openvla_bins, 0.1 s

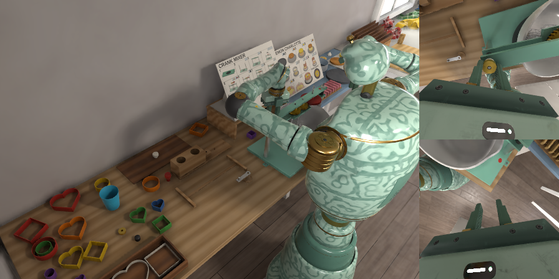R 685 -248 1566, -1 77 64, 3 -64 77, 31. L 278 -105 1453, 0 77 64, 96 -18 21, 27. Base. Camera 1943, 0 -76 -65

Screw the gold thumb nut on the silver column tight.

128 128 128 128 128 128 71 129 128 128 126 158 154 1 128 128 128
